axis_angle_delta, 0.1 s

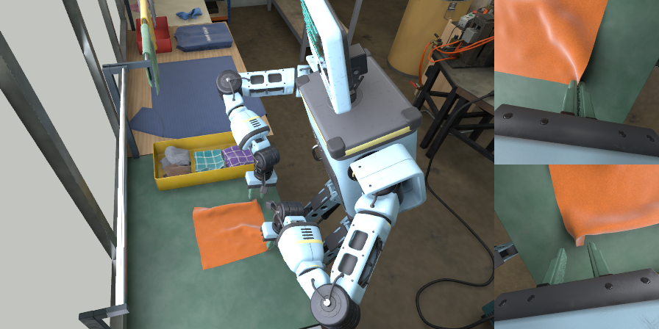R 325 -35 31, 15 3 -99, 99 5 15, 37. L 320 182 29, 21 -4 -98, -98 -1 -21, 2. Base. Camera 522 714 1086, -14 -65 -75, -98 19 2

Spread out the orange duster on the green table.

right position: -0.2 -0.2 0.5; rotation: -0.13 0.99 0.01 4.0; gripper: 3.9
left position: -0.1 0.0 -0.1; gripper: 0.2
base: 0.0 0.0 0.0
